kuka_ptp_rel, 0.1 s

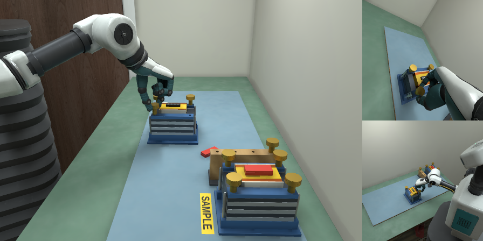R joints -10 28 121 29 -71 0, 395 -297 122, 0 0 -100, 97 26 0, 9, tips 13 30 124, 18 63 125, 6 45 70, -10 42 61, -21 40 56. Torso joints 449. Base. Camera 120 -961 398, 43 80 -41, 88 -47 -1

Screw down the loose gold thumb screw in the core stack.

GRIP(0.4)
SET_thumb({thumb_x -4.1, thumb_y -16.7, thumb_z 5.0})
SET_index({index_x -3.1, index_y 16.3, index_z 5.0})
